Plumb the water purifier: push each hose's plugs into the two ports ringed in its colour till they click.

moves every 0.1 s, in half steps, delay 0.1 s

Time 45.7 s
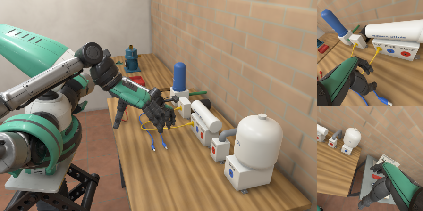C527 R483589400499600499600501501096t515488623i521606624m504606625r487607622l472604602e398568346 L511673539514598485457493410031t516476624i523430626m506431625r490460566l479461559e431618580

L472504464509558496500
L473510466509558494500
L476516467509554494500
L480528471507544495500
L483538479505534496500
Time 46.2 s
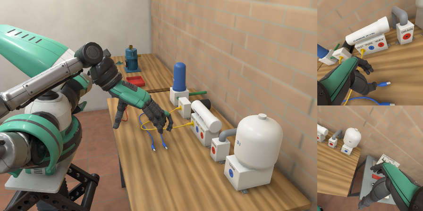C527 R483589400499600500600501501096t515488623i521606624m504606625r487607622l472604602e398568346 L504675529510599488417502444031t516476624i523430626m506431625r490460566l479461559e421618584

L491538489501518497500
L497534497500506500500
L500520500
hold
hold
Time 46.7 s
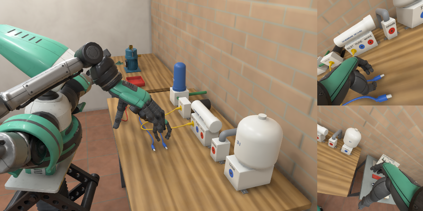C527 R483589400499600499600501501096t515488623i521606624m504606625r487607622l472604602e398568346 L502684526510599489409505459031t516476624i523430626m506431625r490460566l479461559e419620584

hold
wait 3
L506516498t500499500i500502500m500501500
L510532494t500491498i500506498m500505498r500500499l500500499e520508492
L510538494501498497500t500498500i500503500m500502500r499500500l500500501e519506494
L507532497t500491498i500505499m500505499r500500498l500499499
